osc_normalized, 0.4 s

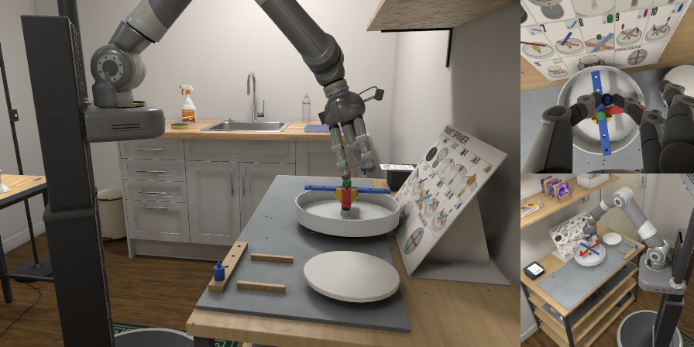R 612 -380 198, 28 -29 -92, -71 -71 0, 14, tips 0 -20 175, 30 94 176, 0 17 177, -30 95 176. Base. Camera 33 -1181 416, 34 91 -25, 93 -36 -2

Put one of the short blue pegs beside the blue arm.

[0.214, 0.020, -0.158, -0.003, -0.006, 0.052, 1.00, 0.000, 0.000, 0.000, 0.000, 0.000, 0.000, 0.000, 0.000, 0.000, 0.000, 0.000, 0.000, 0.000, 0.000, 0.000]
